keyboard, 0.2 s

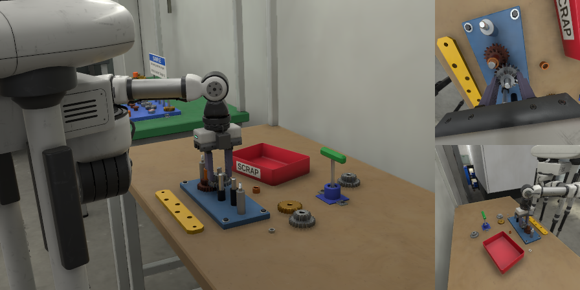R -18 451 1203, 0 100 0, 92 0 40, 39. Base. Camera 1340, -2 30 95, 100 5 0

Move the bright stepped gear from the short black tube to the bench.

> r24 x12
